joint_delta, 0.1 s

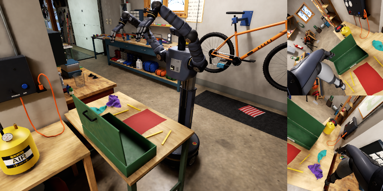R joints -12 138 40 77 123 -79 19, 507 -340 655, 0 0 -100, 100 0 0, 96, tips 15 -12 123, 21 106 124, 4 106 125, -13 107 122, -28 104 102. L joints 143 8 -97 44 104 -98 36, 556 75 724, 0 0 -100, -100 0 0, 96, tips 15 12 123, 21 -106 124, 4 -106 125, -13 -107 122, -28 -104 102. Torso joints 765. Base. Camera 1331 1032 926, -55 -69 -46, -77 63 -2

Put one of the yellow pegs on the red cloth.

R503498500503499500501500 L502501500503500499502500 B513500523
